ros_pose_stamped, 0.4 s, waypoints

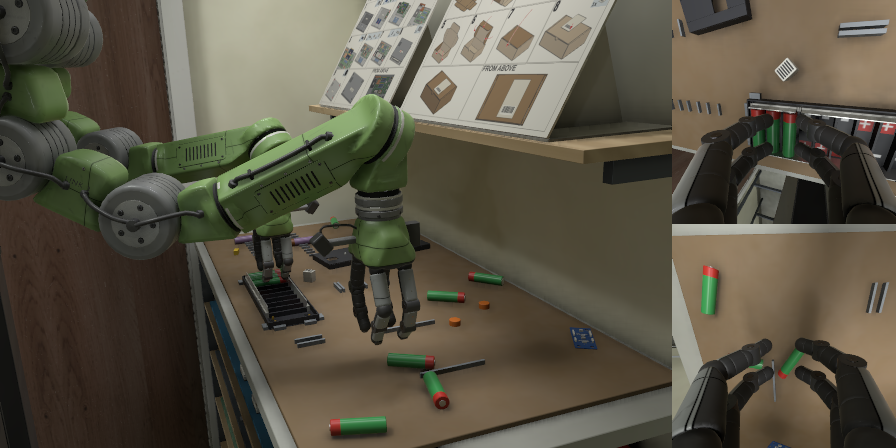R 464 -345 944, 0 0 -100, 0 100 0, 25, tips 18 -20 146, 18 20 147, -18 20 146, -18 -21 147. L 405 64 907, 1 25 -97, -1 -97 -25, 24, tips 18 20 146, 18 -20 146, -18 -21 146, -18 20 146. Base. Camera 184 -1042 1279, 29 92 -25, 95 -32 -5
right_pose: {position: {x: 0.4643, y: -0.3454, z: 0.9440}, orientation: {x: -0.002, y: 1.000, z: 0.001, w: 0.001}}
right_gripper: {position: 0.0247}
right_thumb: {thumb_x: 0.0183, thumb_y: -0.0203, thumb_z: 0.1464}
right_index: {index_x: 0.0184, index_y: 0.0204, index_z: 0.1465}
right_middle: {middle_x: -0.0184, middle_y: 0.0203, middle_z: 0.1463}
right_ring: {ring_x: -0.0184, ring_y: -0.0206, ring_z: 0.1468}
left_pose: {position: {x: 0.4055, y: 0.0635, z: 0.9074}, orientation: {x: -0.992, y: 0.003, z: -0.004, w: 0.126}}
left_gripper: {position: 0.0237}
left_thumb: {thumb_x: 0.0184, thumb_y: 0.0201, thumb_z: 0.1464}
left_index: {index_x: 0.0184, index_y: -0.0197, index_z: 0.1462}
left_middle: {middle_x: -0.0184, middle_y: -0.0205, middle_z: 0.1460}
left_ring: {ring_x: -0.0184, ring_y: 0.0205, ring_z: 0.1465}
base: {forward: 0.0000, left: 0.0000, turn_left: 0.000}

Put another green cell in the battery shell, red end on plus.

right_pose: {position: {x: 0.4642, y: -0.3453, z: 0.9441}, orientation: {x: -0.002, y: 1.000, z: 0.000, w: 0.001}}
right_gripper: {position: 0.0242}
right_thumb: {thumb_x: 0.0183, thumb_y: -0.0197, thumb_z: 0.1463}
right_index: {index_x: 0.0184, index_y: 0.0209, index_z: 0.1463}
right_middle: {middle_x: -0.0184, middle_y: 0.0197, middle_z: 0.1463}
right_ring: {ring_x: -0.0184, ring_y: -0.0205, ring_z: 0.1469}
left_pose: {position: {x: 0.4877, y: 0.1919, z: 0.9343}, orientation: {x: -0.963, y: -0.166, z: -0.103, w: 0.184}}
left_thumb: {thumb_x: 0.0184, thumb_y: 0.0197, thumb_z: 0.1464}
left_index: {index_x: 0.0184, index_y: -0.0206, index_z: 0.1462}
left_middle: {middle_x: -0.0184, middle_y: -0.0207, middle_z: 0.1460}
left_ring: {ring_x: -0.0184, ring_y: 0.0206, ring_z: 0.1464}
base: {forward: -0.0002, left: 0.0000, turn_left: 0.000}
